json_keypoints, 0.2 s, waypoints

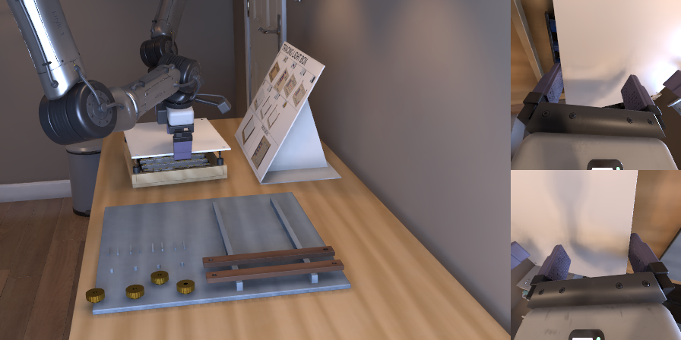R 183 144 105, -15 29 -95, 43 -84 -33, 94. L 85 334 104, 15 -30 -94, 43 -84 33, 94. Base. Camera 687 -1279 521, -21 93 -31, 98 22 -3
{"right": {"points": [201.1, 109.1, 218.3, 158.9, 192.0, 123.5, 207.3, 95.7, 86.3]}, "left": {"points": [67.6, 369.2, 217.5, 109.6, 285.7, 123.1, 60.8, 381.6, 85.4]}, "base": [0.0, 0.0, 0.000]}

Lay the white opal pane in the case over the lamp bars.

{"right": {"points": [191.7, 127.6, 216.0, 149.2, 211.6, 122.3, 197.4, 115.7, 83.8]}, "left": {"points": [60.3, 383.3, 215.2, 102.6, 298.8, 121.8, 54.3, 394.4, 82.9]}, "base": [0.0, 0.1, 0.000]}
